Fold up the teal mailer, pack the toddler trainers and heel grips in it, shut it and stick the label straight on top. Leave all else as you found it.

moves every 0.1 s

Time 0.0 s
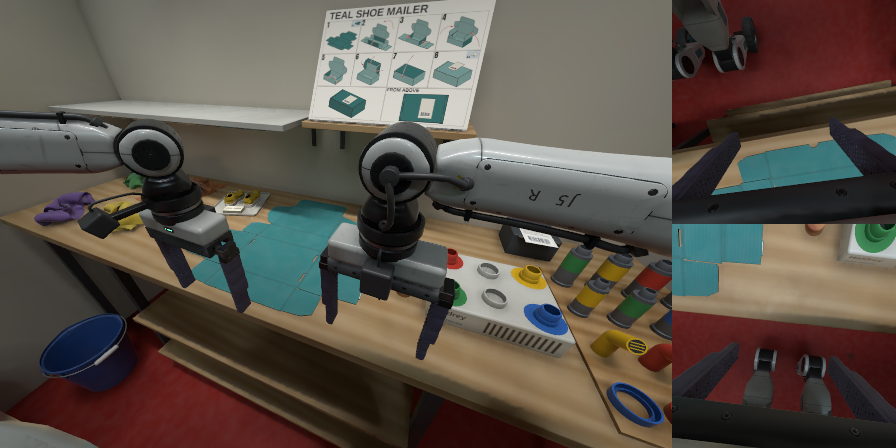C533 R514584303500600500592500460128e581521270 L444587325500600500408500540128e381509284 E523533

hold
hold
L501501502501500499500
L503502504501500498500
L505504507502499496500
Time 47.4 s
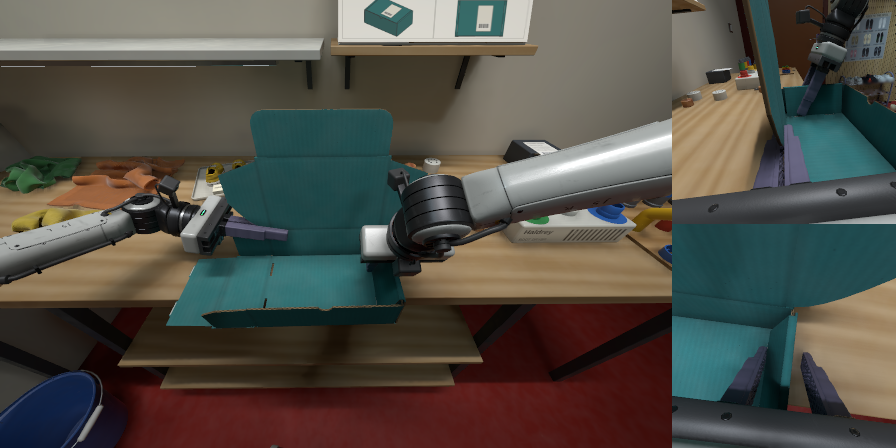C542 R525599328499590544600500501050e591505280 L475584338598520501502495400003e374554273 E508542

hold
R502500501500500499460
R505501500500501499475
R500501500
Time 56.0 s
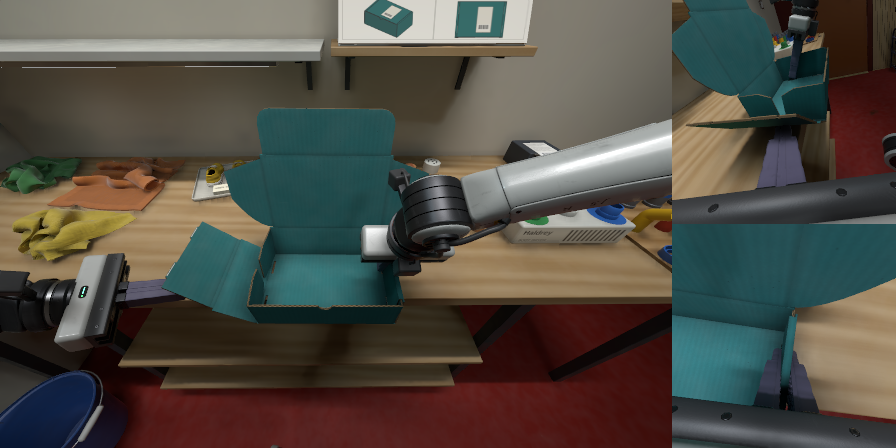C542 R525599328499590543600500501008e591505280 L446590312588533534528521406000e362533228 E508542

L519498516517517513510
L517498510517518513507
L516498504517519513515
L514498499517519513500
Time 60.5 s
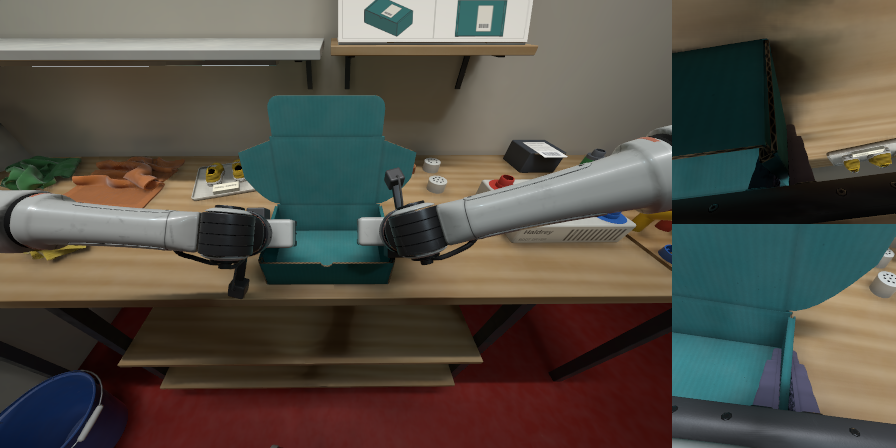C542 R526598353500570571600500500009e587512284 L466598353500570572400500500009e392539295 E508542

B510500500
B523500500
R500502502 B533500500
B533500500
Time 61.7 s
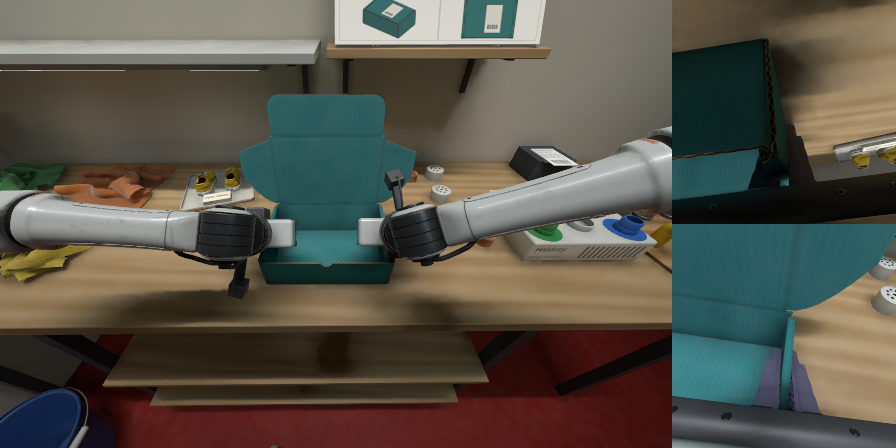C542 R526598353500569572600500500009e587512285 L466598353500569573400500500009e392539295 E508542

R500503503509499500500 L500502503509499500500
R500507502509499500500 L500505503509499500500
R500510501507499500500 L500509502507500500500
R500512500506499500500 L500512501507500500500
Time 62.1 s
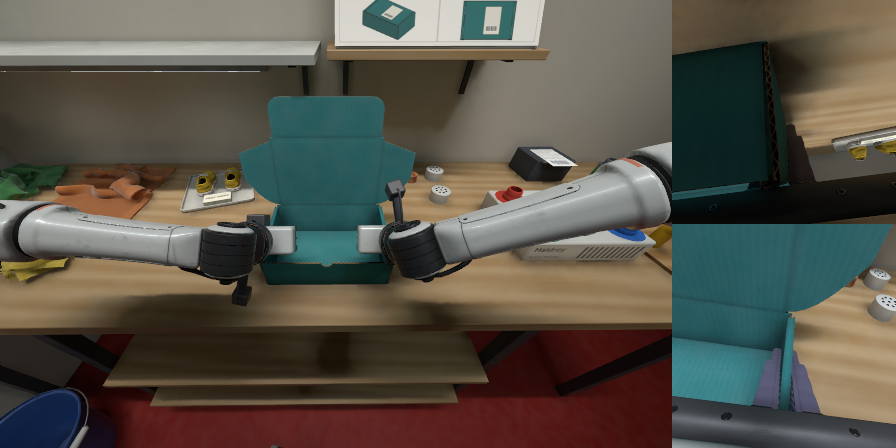C542 R526598355500562578600500500010e587516286 L466598354500563578400500500010e392541296 E508542

R500515500506499500500 L500514501507500500500
R500515500506499500500 L500515500
R500515500506499500516 L500515500506500501516
hold
hold
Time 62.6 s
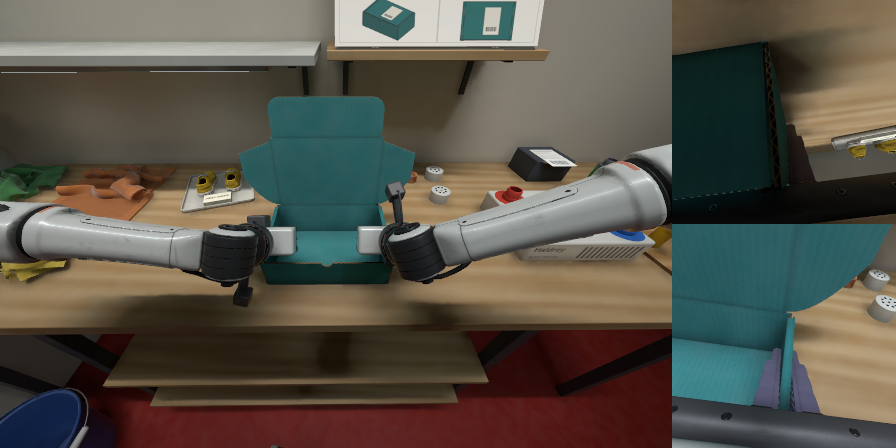C542 R526598355500561579600500500010e587516287 L466598355500561579400500499010e393542296 E508542

hold
hold
hold
hold
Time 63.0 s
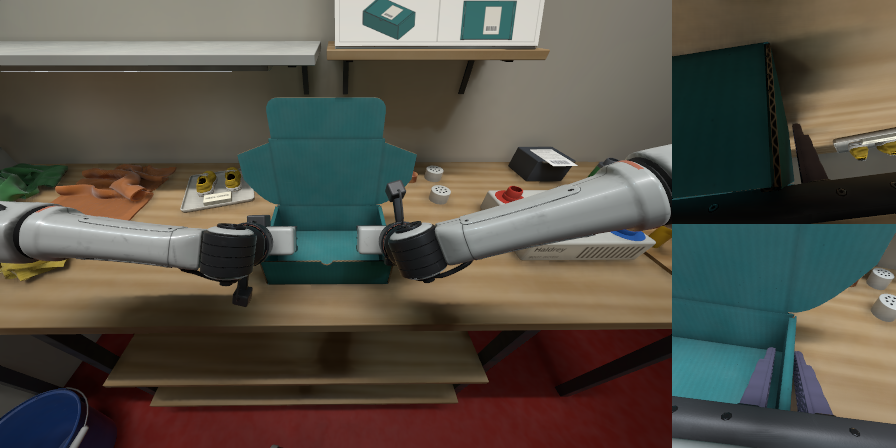C542 R525598355498562578600501501026e588516286 L466598354501562578400501500026e392542296 E508542

hold
R503497498500501498504 L498497499500499502504
R504480495492501498500 L497481496492499502500
R504463493489501499500 L498464493489499501500
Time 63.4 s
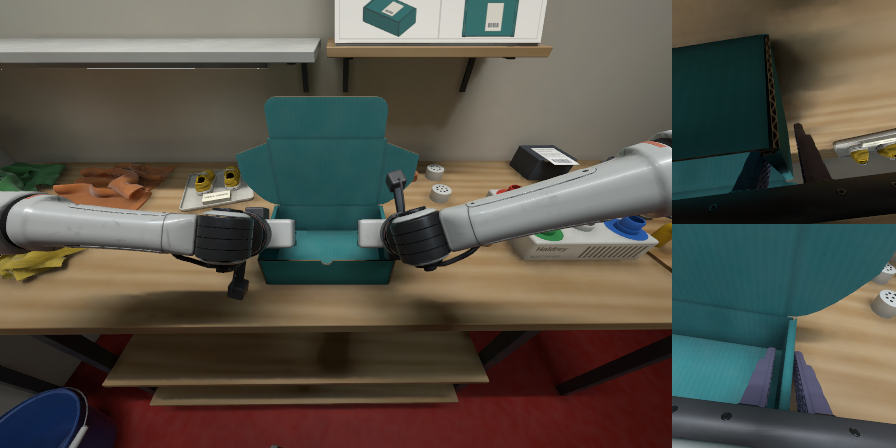C542 R526595352499569573600500501030e588510283 L466594352500569573400500500030e392538295 E508542

R502460486484501499500 L500461485484500500500
R501463481480501500500 L500464481480500500500
R501465476480500501520 L499466476479500500500
R509469468487501501500 L493469467486498499500
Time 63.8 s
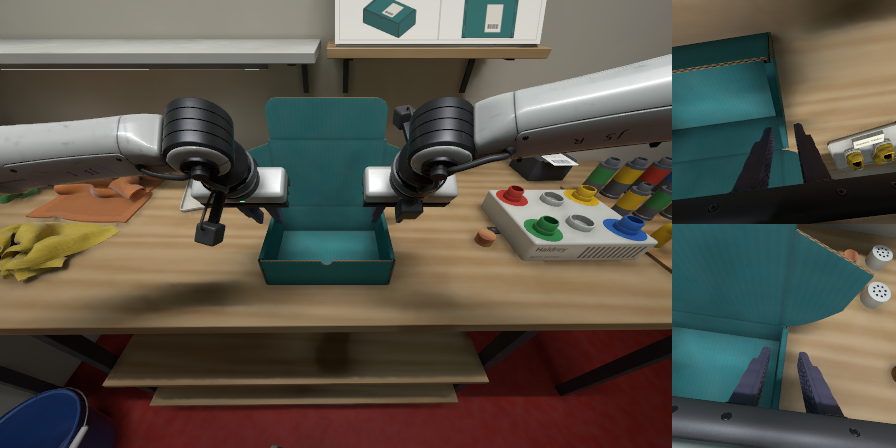C542 R527579344500586550600500500050e590498276 L465579344500587550400500500030e392527294 E508542

R517474464494504502500 L485475463494494498500
R521480474494513506500 L482484474493480493500
R522487488490522509500 L484492487488466488500e495494495
R523491498488527511500 L484497495485460485500e497496496
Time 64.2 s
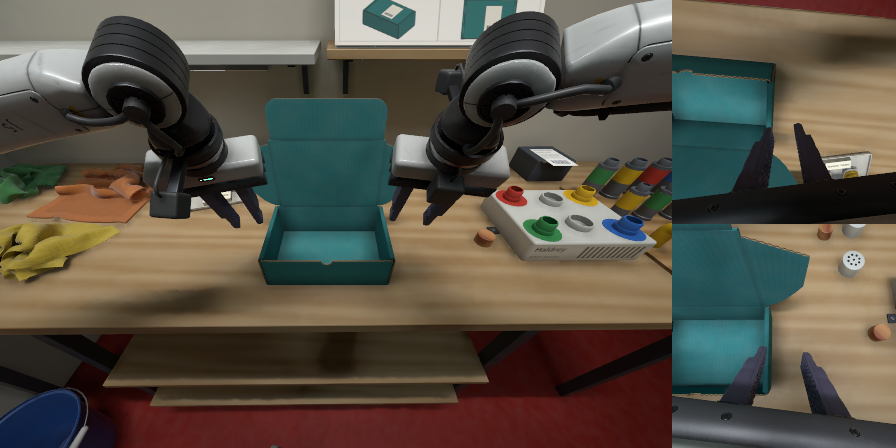C542 R535569333500592540598508481050e598495269 L459571333497593537405509471030e389523291 E508542

R524490499488528512500 L483497497485459485500
R525489499488527512500e509502494 L482497497485459485500
R526491499488527511500 L482497497485459486500
R525490499488527511500 L482497498485459486500
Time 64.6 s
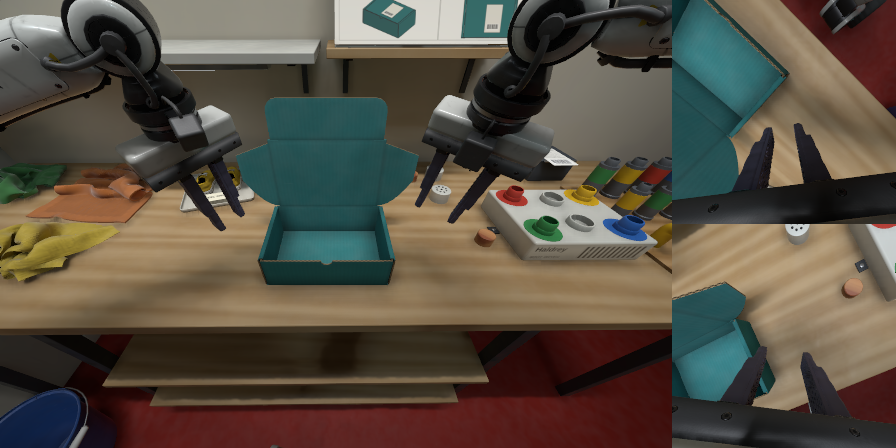C542 R546565333496597522579517441050e603496266 L451569331504599514444514418030e385524288 E508542

R525490499489527511500 L482497499486459486500
R524490499489527511500 L481498499489459486500
R525490499488527511500 L480498500492459486500e478507474
R525490499488527511500 L477498501498458488500e476505467
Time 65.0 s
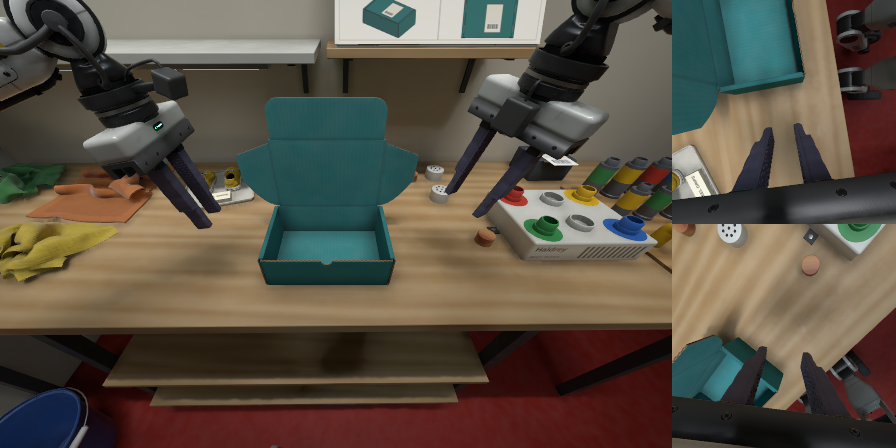C542 R557560332485599508545514412050e608499264 L443568331521598504505503400030e377527279 E508542

R525490499489527511500 L474498503503456491500
R524490499489526511500e508503494 L473499503505455492500
R522491499489524510500 L472500505505455492500
R514494500493515506500 L472501505505455492500
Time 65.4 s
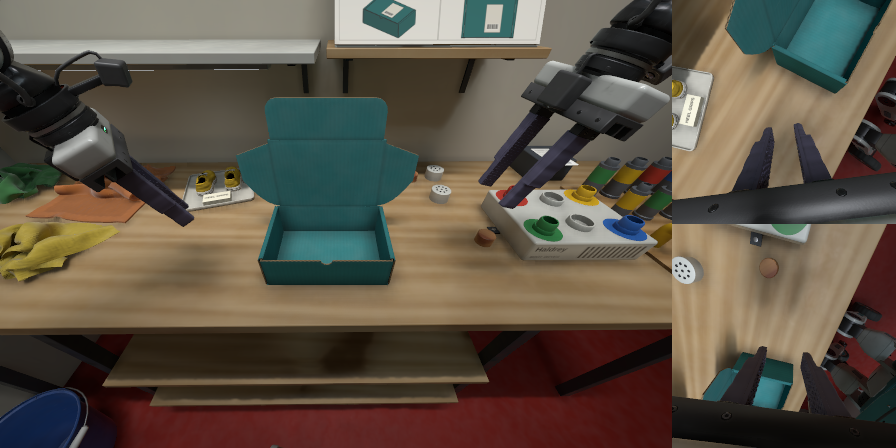C542 R567555332470596500505502400050e611501261 L431567333524594526567503426030e368531263 E508542

L474502509505457493540
R500500500 L483506529506467495500
L493511551506477498500
L497514562506482500500
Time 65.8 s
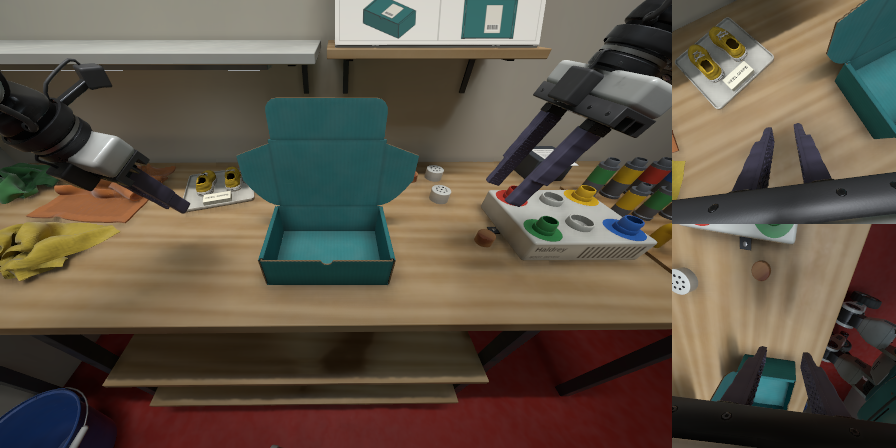C542 R569555332469595500501500400050e612502261 L423570345514589544595501469030e367533262 E508542

L498514563507483500500
L497515562508482499500e519496535
L497516563508482500500
R500500500500501500500 L497515563508482500500
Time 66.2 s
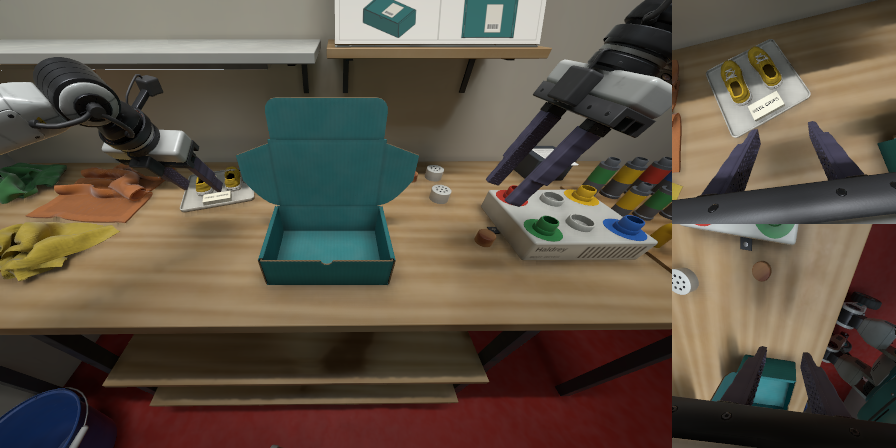C542 R569555332469595500501500400050e612501261 L421576372501584554600502496070e375532277 E508542

L498516563508482500500
R500500500500500500500 L498516563508483500500
L498515558507484500500
L499510536505490500500
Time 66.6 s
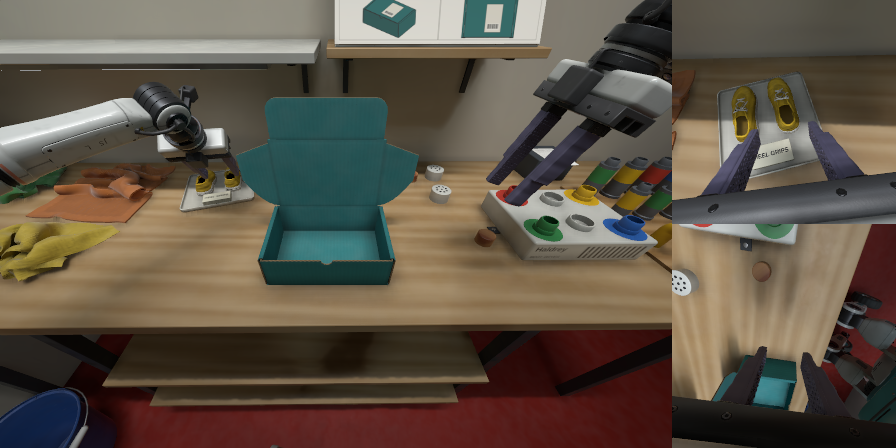C542 R569555332469595500500500400050e612501261 L420583399486578561598500522070e390534294 E508542

hold
R500500499
L500500500501500500500
hold
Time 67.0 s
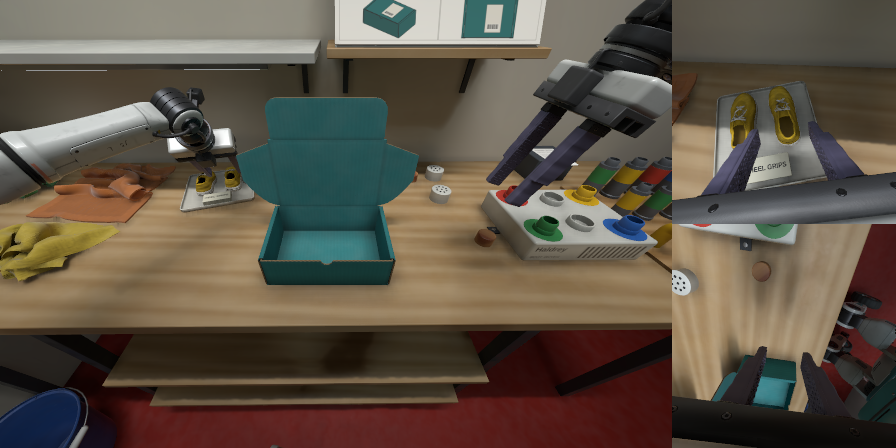C542 R569555332469595500500500400050e612501261 L420584402484577562597500525070e392535296 E508542

hold
L498504512498499500493
L496510523497497500500
L496518523
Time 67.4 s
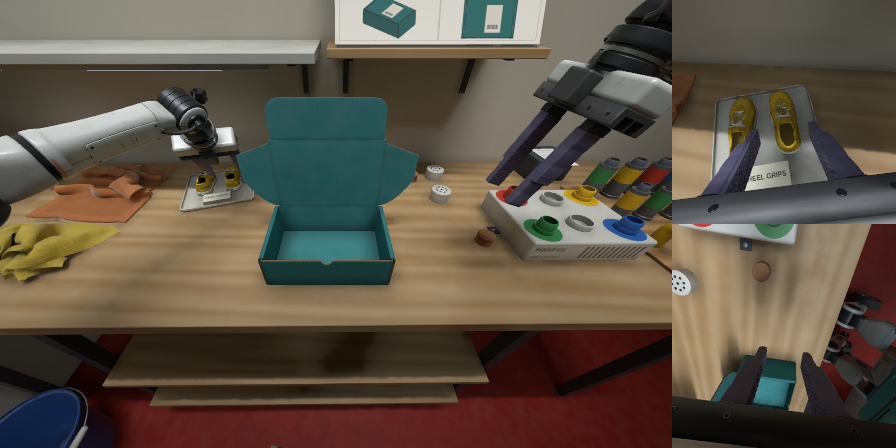C542 R569555332469595500500500400050e612501261 L419586407483578560596500527070e397535299 E508542

L496523517499499500500
L496526512
L498526509
L499517505
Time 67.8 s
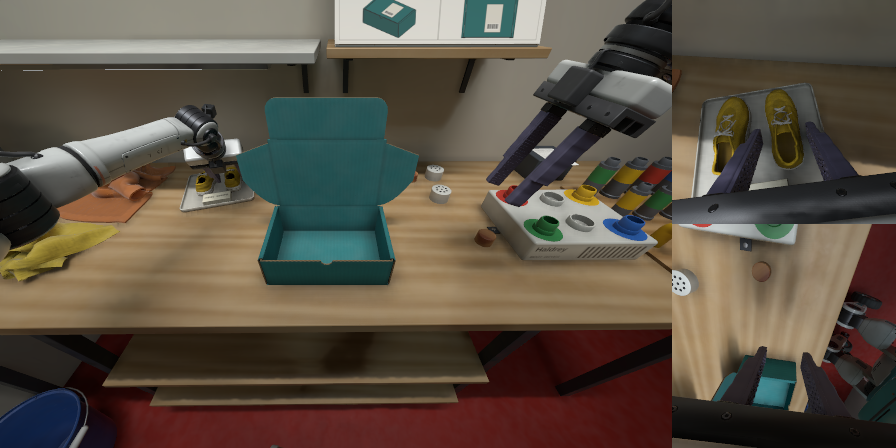C542 R569555332469595500500500400050e612501261 L418597413483579559596500528063e403540303 E508542

hold
hold
L500500500500500500469
L499500500
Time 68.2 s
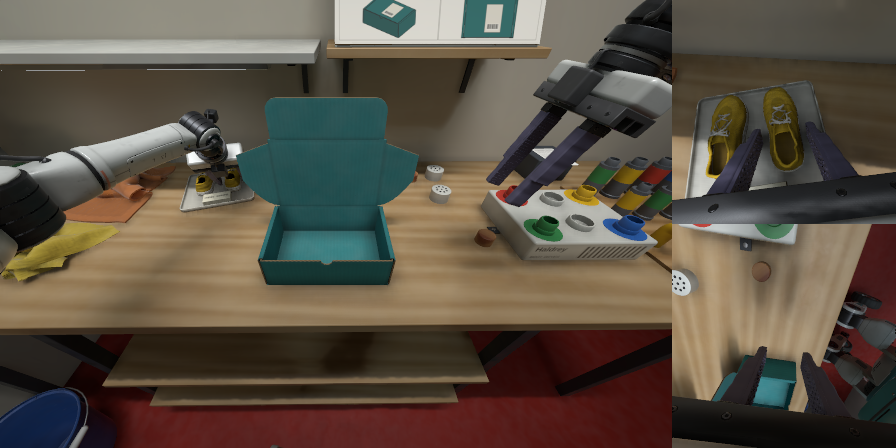C542 R569555332469595500500500400050e612501261 L418598413483579559596500528063e404541303 E508542

hold
hold
hold
hold
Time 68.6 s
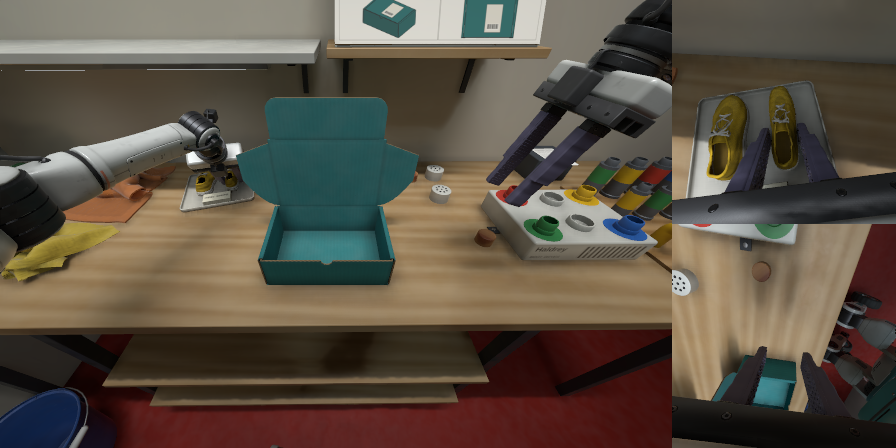C542 R569555332469595500500500400050e612501261 L418598413483579559596500528037e404541303 E508542

L501497499e500495501
L503481493
L505464485
L507462476
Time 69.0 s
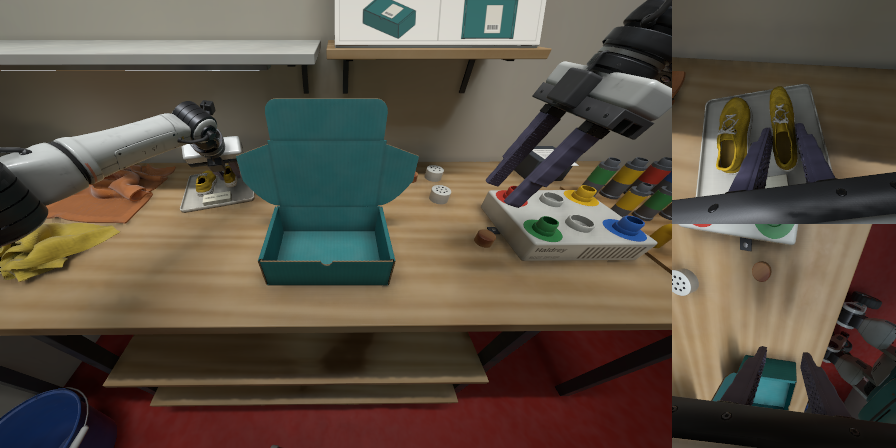C542 R569555332469595500500500400050e612502261 L419590410483579559596500528034e400537301 E508542

L507470473
L505484483500500500500
L502495494
hold
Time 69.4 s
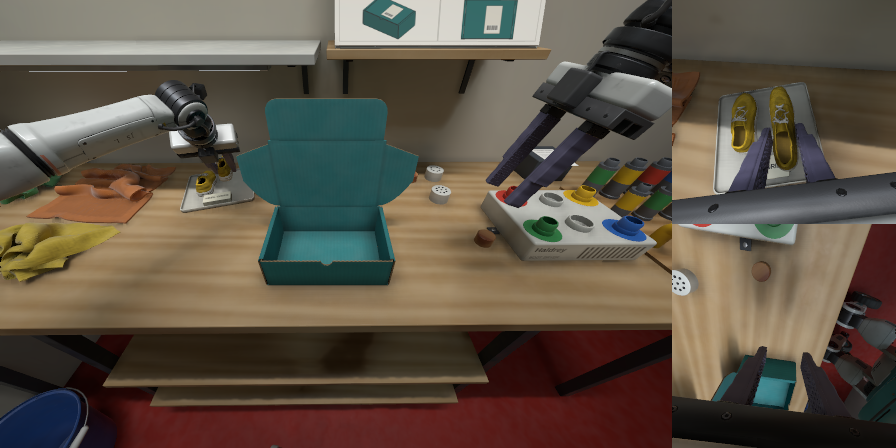C542 R569555332469595500500500400050e612502261 L421582402483578559596500528034e395533297 E508542

hold
L505500475499507500500
L509501449497514500500
L508499439496517500500
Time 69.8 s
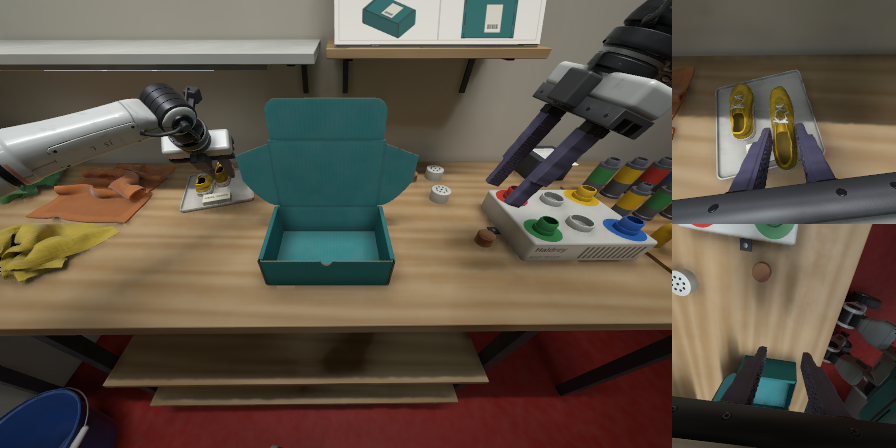C542 R569555332469595500500500400050e612502261 L423583391489580560598501518034e386534290 E508542

L510499439495517500500
L511495439494517500500
L511490439494517500500e476494464
L512487438494517500500
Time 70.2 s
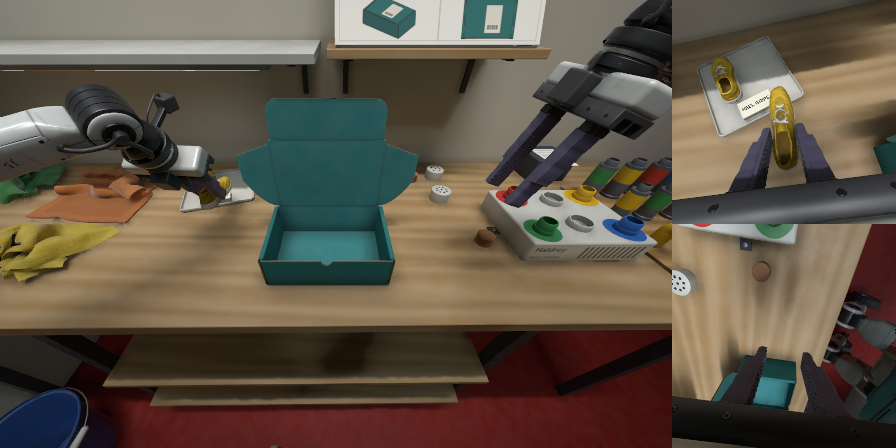C542 R569555332469595500500500400050e612502261 L427580365503583555600502492034e373533274 E508542

L513487438494517501500
L516488439493517501500
L522488443493517500500
L537490456495512500500
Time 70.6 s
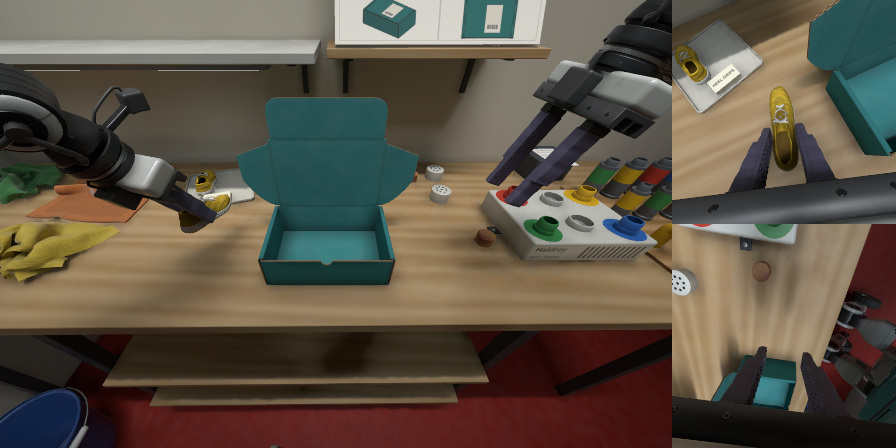C542 R569555332469595500500500400050e612502261 L433575342514587547595501470034e367533263 E508542

L551492472
L560495485498502500500e525484545
L562497493499500500500e534481551
L561498497502496500500e542482552
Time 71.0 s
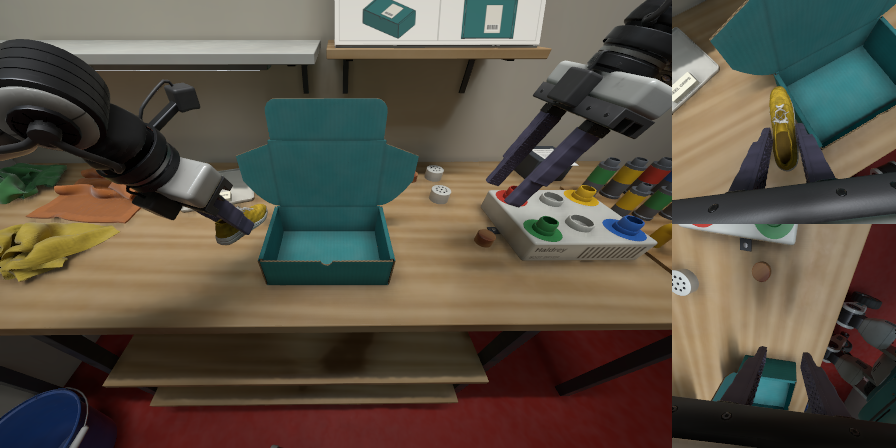C542 R569555332469595500500500400050e612502261 L459572331516589543593501463034e378527280 E508542

L561499499504492499500e551482550
L561500499506489498500e560483547
L560500500507487498500e569484542
L560501505507486498500e573487535
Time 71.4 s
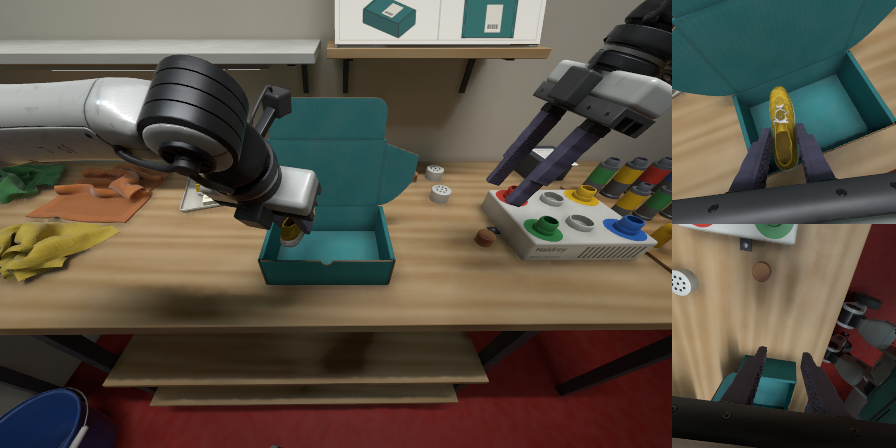C542 R569555332469595500500500400050e612501261 L482572330511585551597502476034e404519300 E508542

L559502512507487498500e575490525
L556510515506488498500e571498517
L549520516505489498500e563507511
L531538513503493498500
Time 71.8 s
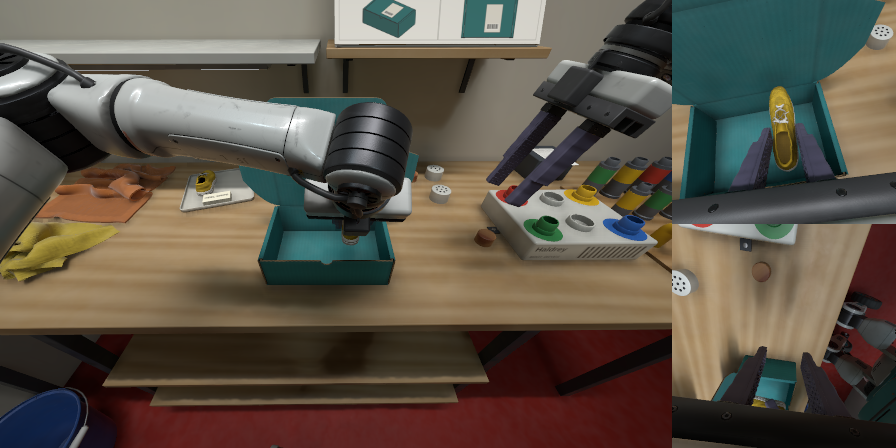C542 R569555332469595500500500400050e612501261 L507575335501580560600501496034e436518309 E508542

L512551509
L502542505
L500526501
L500518500
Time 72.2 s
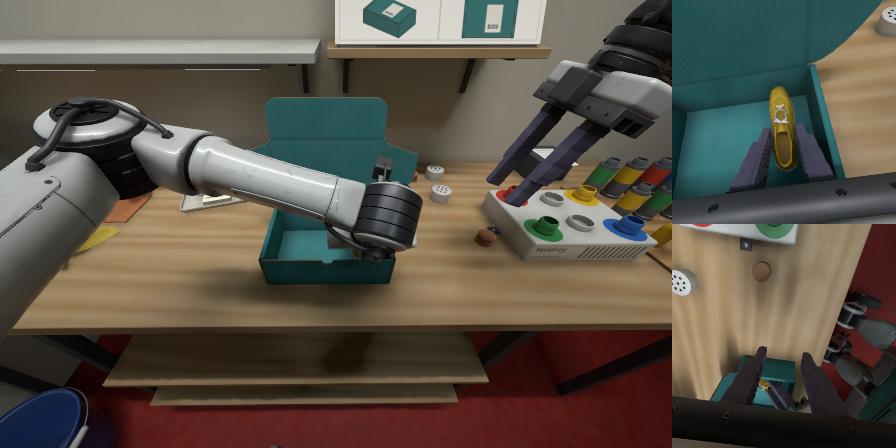C542 R569555332469595500500500400050e612502261 L513593339500579561600500500034e440527311 E508542

L500516500
L500510500
hold
hold
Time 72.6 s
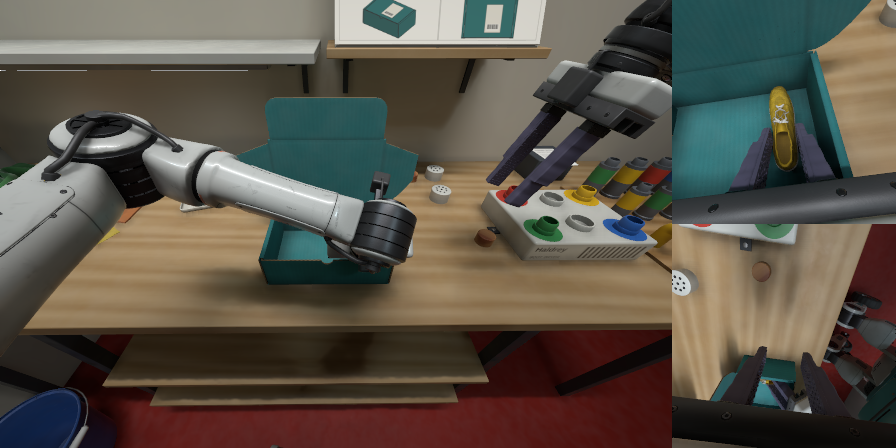C542 R569555332469595500500500400050e612502261 L513598339500579561600500500034e440530311 E508542

hold
L499500500500500500522
hold
hold
hold
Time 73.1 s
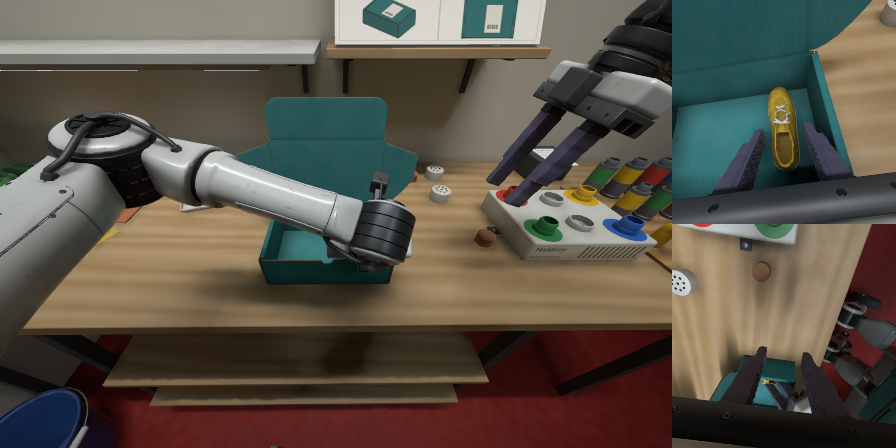C542 R569555332469595500500500400050e612502261 L513598339500579561600500500056e440530311 E508542

hold
hold
L500486498
L500462497
L494448496500502500500e488470495
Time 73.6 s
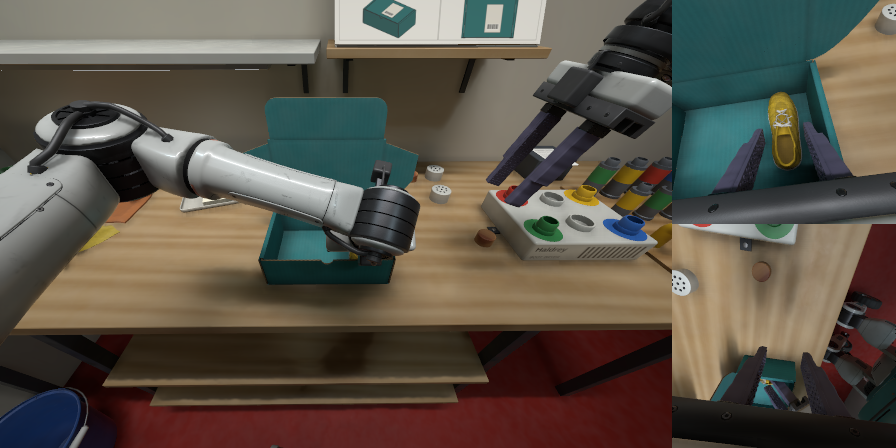C542 R569555332469595500500500400050e612502261 L513590338500579561600500500056e440526311 E508542

L481450495498504501500
L467462495496508501500
L454479497494512501500
L445491498493514501500
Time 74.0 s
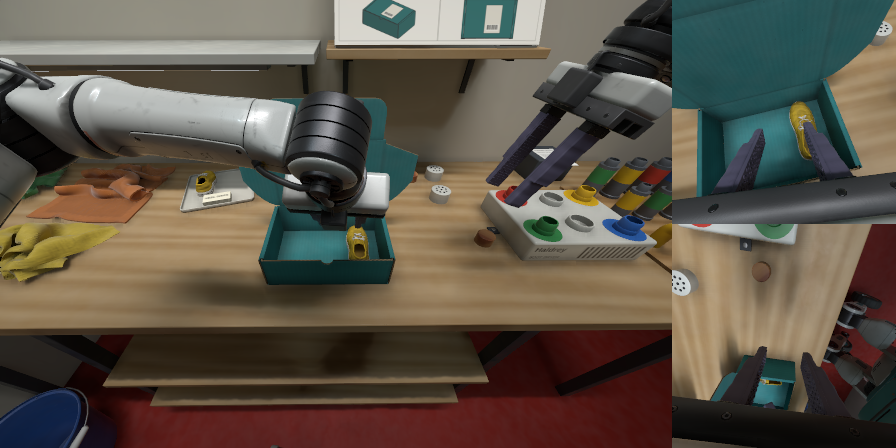C542 R569555332469595500500500400050e612502261 L499574336506582557599501488056e420518307 E508542

L443495498492514502500
L443496498492514502500
L443497498493514502500
L442498498495510502514e448511458
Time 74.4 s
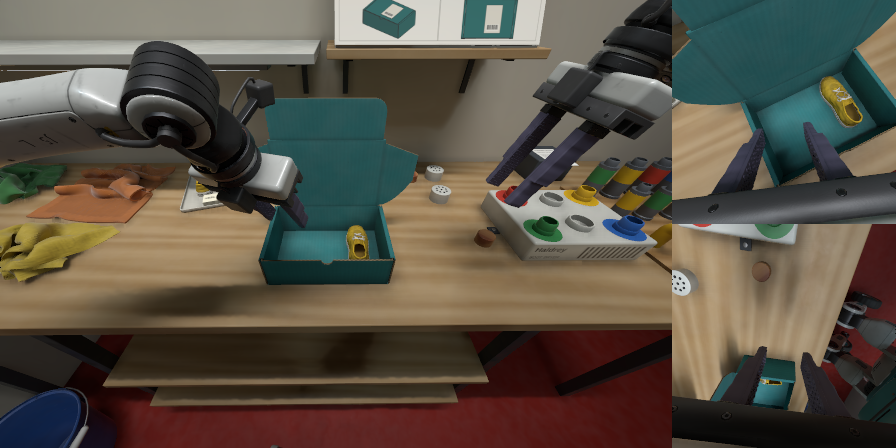C542 R569555332469595500500500400050e612502261 L474572335516588545594500466056e390524292 E508542

L443499500497505501500e457509457
L443500502
L443501504
L444502509501498501500
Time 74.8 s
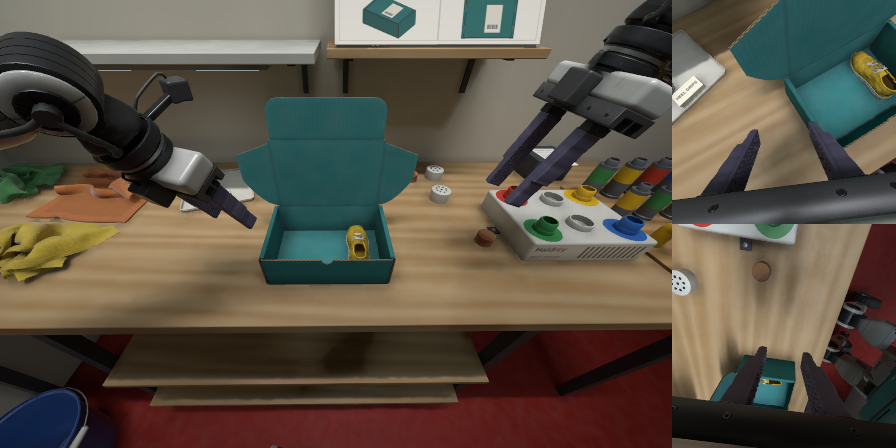C542 R569555332469595500500500400050e612502261 L449571336518589542592499462070e373529273 E508542

L447502518501496501500
L453504528502493501500
L460505537503488501500
L465506544504486500500
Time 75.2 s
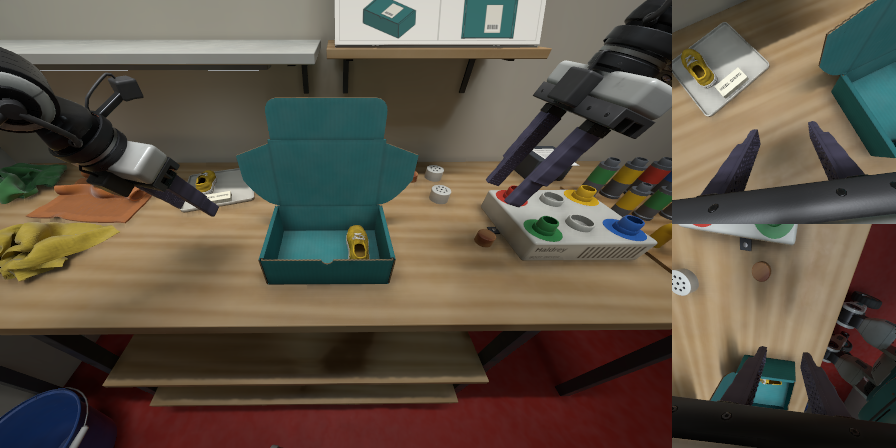C542 R569555332469595500500500400050e612502261 L430572345514588545595501469070e368533265 E508542

L470506548505486500500
L472507549505486500500
L473508549505485500500e510498519
L473509549506485500500e512497521
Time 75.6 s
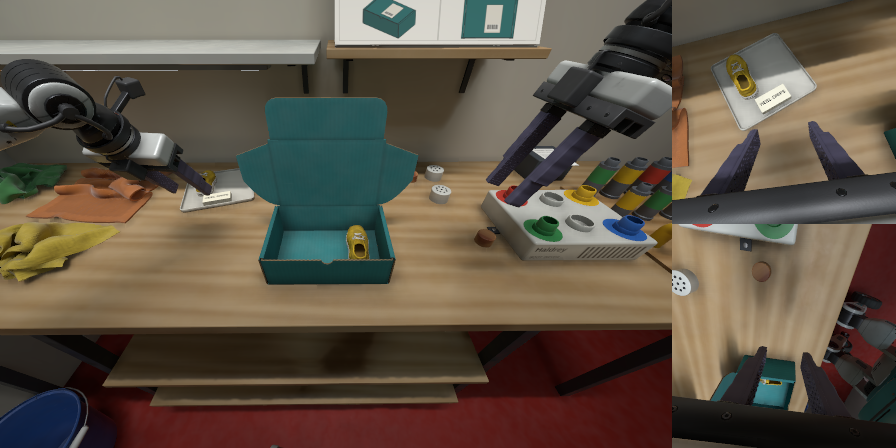C542 R569555332469595500500500400050e612502261 L415576368503585553600501493070e372533271 E508542

L474509549506486500500
L474511549506486500500
L473513549506486500500
L480510538505489500500
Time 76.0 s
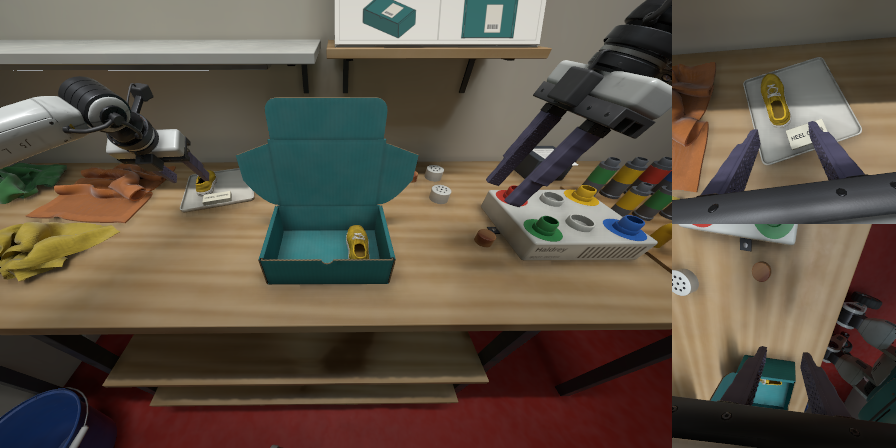C542 R569555332469595500500500400050e612501261 L402581390491581559599500514070e378533281 E508542

L492504518
L499500504502499501500
hold
hold
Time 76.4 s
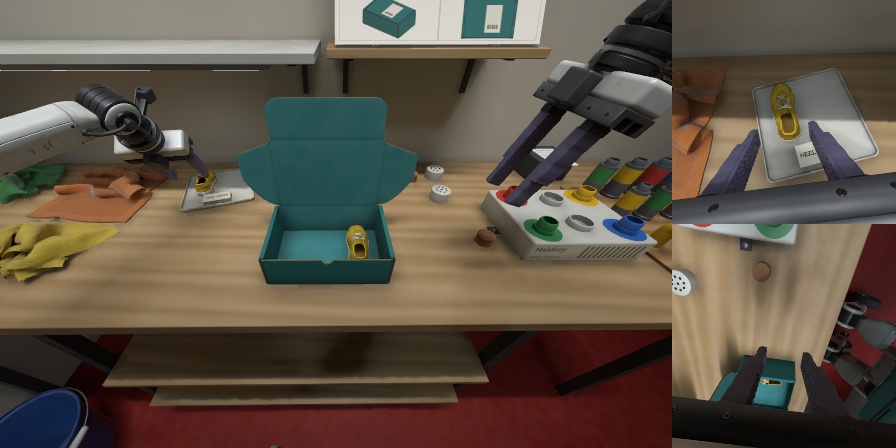C542 R569555332469595500500500400050e612501261 L400582394488579560598501518070e380534284 E508542

L500506514499500499493
L498512526497500499500
L498519527496500499500
L498524521
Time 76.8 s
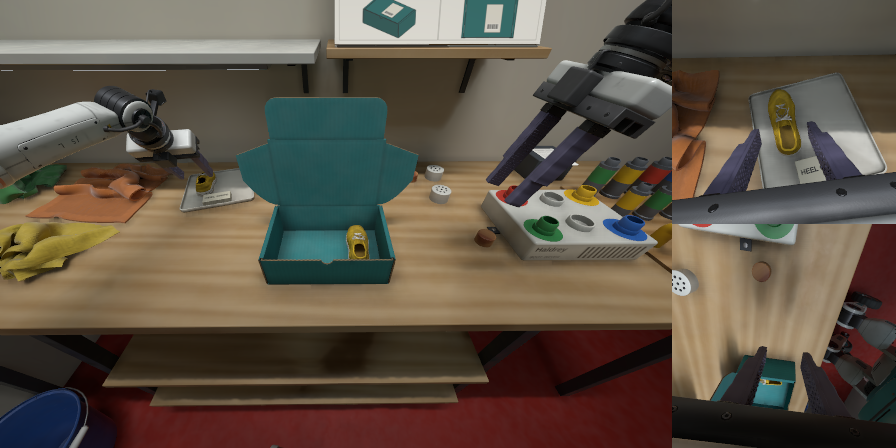C542 R569555332469595500500500400050e612501261 L399587402489582557598500519063e387535291 E508542

L498528515499500500500
L498529510
L499518505
L500506502
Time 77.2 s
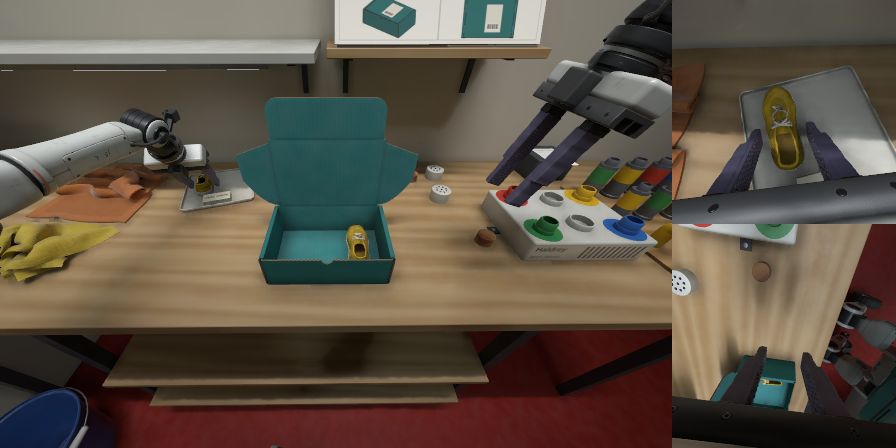C542 R569555332469595500500500400050e612501261 L399598407490582556598500518063e392539295 E508542

hold
L500500500501500500469
hold
hold
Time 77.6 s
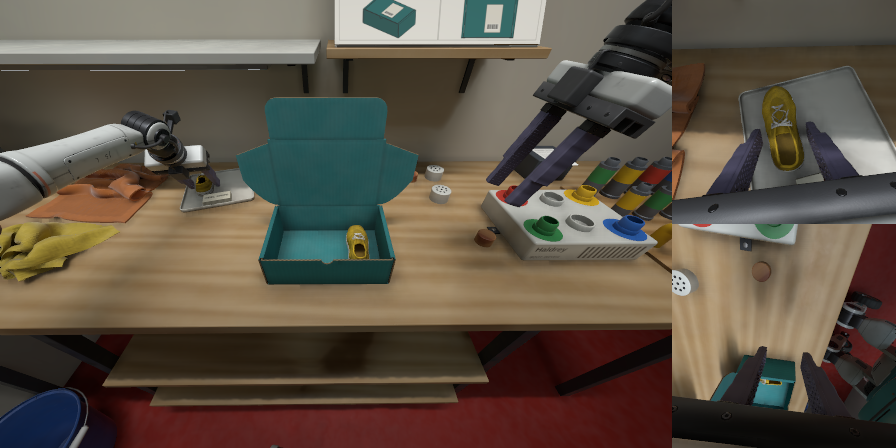C542 R569555332469595500500500400050e612501261 L399598407489582557598500518063e392540295 E508542

hold
hold
hold
L500497499
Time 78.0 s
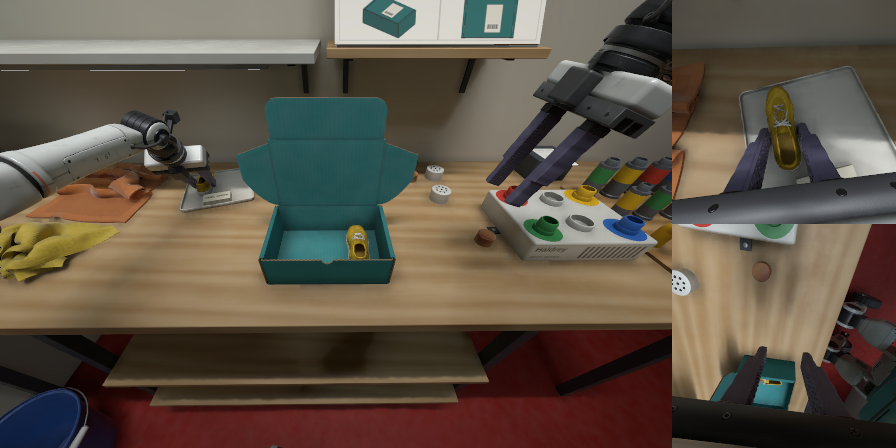C542 R569555332469595500500500400050e612502261 L398598407489582557598500518039e392540295 E508542

L501481493
L503464485
L505463476
L506473472500500500496e480487480
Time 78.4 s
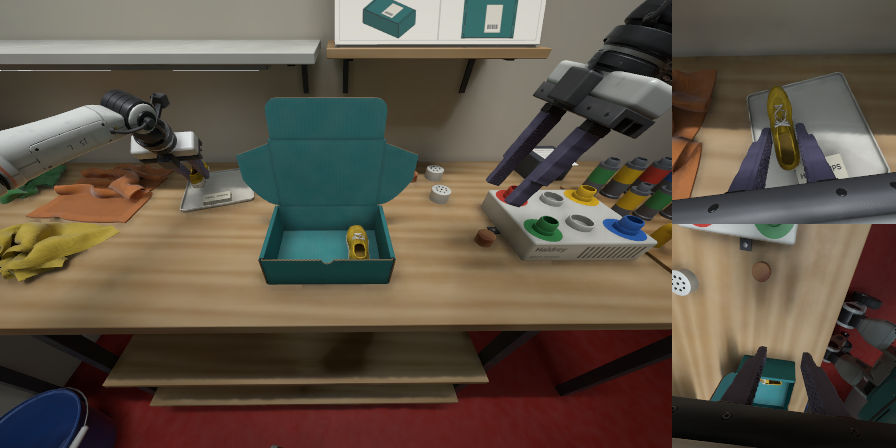C542 R569555332469595500500500400050e612502261 L400586401489582557598500518035e386535290 E508542

L503487481
L501496493
hold
hold
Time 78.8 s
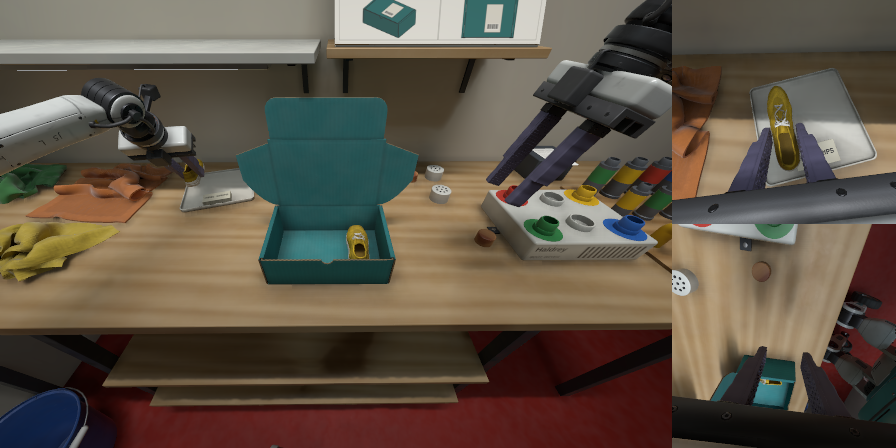C542 R569555332469595500500500400050e612502261 L401583396489582557598500518035e383533287 E508542

hold
hold
L512501478499506501500
L524500455498512501500
L528497446497514501500
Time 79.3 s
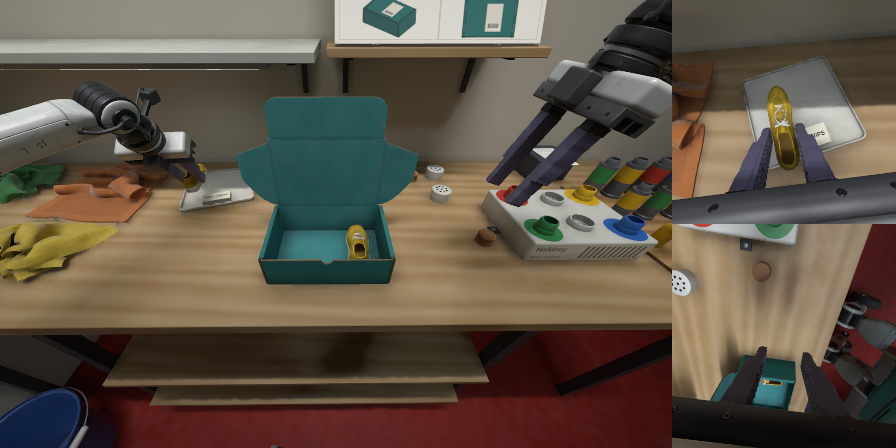C542 R569555332469595500500500400050e612501261 L404583389492582557599501513034e378534280 E508542

L529496446496514500500
L529493446495514500500
L529489446495514500500
L529486446495514500500
